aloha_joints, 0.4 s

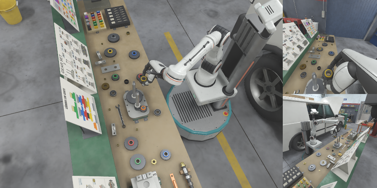R joints -32 11 79 -89 127 97, 596 107 1037, 45 -13 -89, -26 -96 1, 27, tips 22 34 176, 22 99 178, 9 64 89, -14 60 80, -31 60 73. Torso joints 286. Base. Camera 824 801 2060, -15 -50 -85, -96 28 1
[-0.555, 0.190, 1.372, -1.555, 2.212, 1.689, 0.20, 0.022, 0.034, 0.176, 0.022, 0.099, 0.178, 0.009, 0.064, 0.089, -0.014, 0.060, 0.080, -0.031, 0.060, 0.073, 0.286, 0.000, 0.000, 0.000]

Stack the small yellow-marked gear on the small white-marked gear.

[-0.615, 0.439, 0.928, -1.796, 2.508, 1.376, 0.09, 0.024, 0.051, 0.172, 0.024, 0.084, 0.174, 0.009, 0.064, 0.089, -0.014, 0.061, 0.079, -0.031, 0.060, 0.073, 0.286, 0.000, 0.000, 0.000]
